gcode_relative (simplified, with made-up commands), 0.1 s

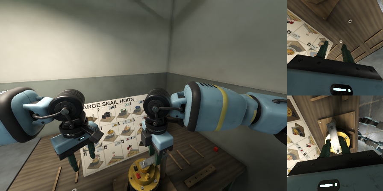R 482 -38 142, 1 0 -100, -90 -43 -1, 30. L 467 199 142, 0 1 -100, -80 60 0, 44. Base. Camera 220 0 465, 94 0 -34, 0 -100 0

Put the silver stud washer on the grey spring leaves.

T1 G91 G1 X1.0 Y-2.0 Z5.5 A0.0 B0.0 C0.0 S35.8
T2 G91 G1 X-1.1 Y4.0 Z-3.7 A0.0 B0.0 C-1.5 S43.6
